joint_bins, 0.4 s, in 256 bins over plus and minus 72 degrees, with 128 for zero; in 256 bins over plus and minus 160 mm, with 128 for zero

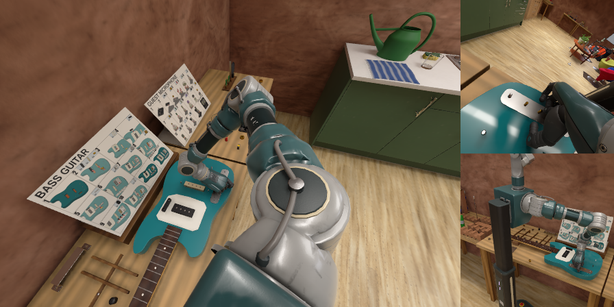R joints 73 54 -125 93 87 -78 -149, 326 -345 52, 5 -13 -99, -97 -25 -1, 30, tips 16 16 107, 16 78 108, 6 44 70, -10 41 62, -22 40 56. Torso joints 856. Base. Head -57 53. Camera 93 -68 769, 33 -51 -80, -84 -54 0

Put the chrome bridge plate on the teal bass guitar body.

133 130 131 140 133 123 141 61 129 132 128 129 124 128 128 128 129 128 128 129 129 127 130 128 128 128 128 128 128
